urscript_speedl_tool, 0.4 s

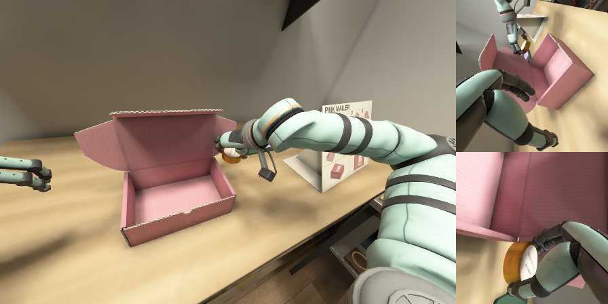R 53 259 346, 19 83 52, -94 1 33, 52, tips 13 5 104, 17 70 105, 3 69 105. L -276 222 131, 0 95 32, -82 19 -55, 61, tips 12 -3 104, 18 -76 105, 3 -76 105. Base. Head -32 22. Camera 389, 9 60 80, 99 -16 0

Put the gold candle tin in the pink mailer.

speedl(in_tool([0.177, 0.173, -0.094, -0.29, 0.00, -0.40]), a=5) # right
rq_move(136) # right
set_thumb([0.000, 0.000, 0.000]) # right
set_index([0.000, 0.000, 0.000]) # right
set_middle([0.000, 0.000, 0.000]) # right
speedl(in_tool([0.001, 0.001, -0.001, 0.00, 0.00, 0.00]), a=5) # left
rq_move(60) # left
set_thumb([0.000, 0.000, 0.000]) # left
set_index([0.000, 0.000, 0.000]) # left
set_middle([0.000, 0.000, 0.000]) # left
set_base([0.000, 0.000, 0.000])
set_head([0.00, 0.00])
